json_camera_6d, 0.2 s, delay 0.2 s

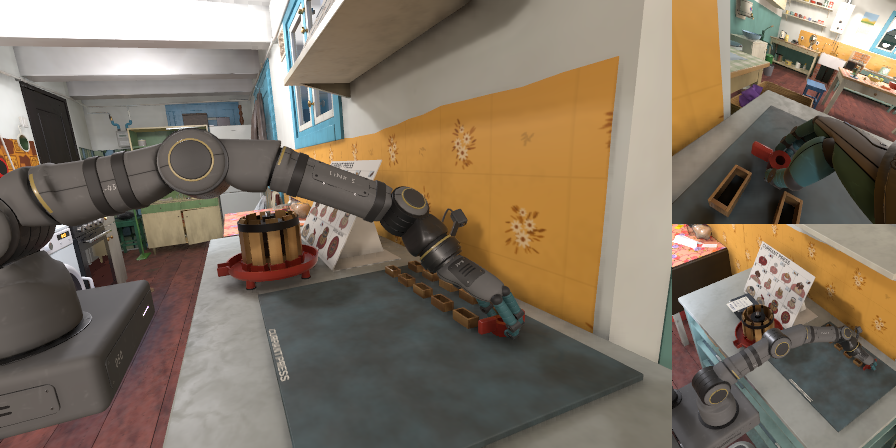R 245 142 474, 51 80 31, 29 18 -94, 24, tips 12 21 105, 18 57 105, 3 57 106. Base. Camera 282, -8 -98 -20
{"arm": {"position": [0.245, 0.142, 0.474], "rotation": [0.806, -0.574, 0.142, 0.292, 0.178, -0.940], "gripper": 0.024, "thumb": [0.012, 0.021, 0.105], "index": [0.018, 0.057, 0.105], "middle": [0.003, 0.057, 0.106]}, "base": [0.000, 0.000, 0.000]}

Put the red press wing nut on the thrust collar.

{"arm": {"position": [0.245, 0.142, 0.474], "rotation": [0.807, -0.574, 0.142, 0.292, 0.179, -0.940], "gripper": 0.006, "thumb": [0.013, 0.031, 0.102], "index": [0.018, 0.051, 0.104], "middle": [0.003, 0.052, 0.104]}, "base": [0.000, 0.000, 0.000]}
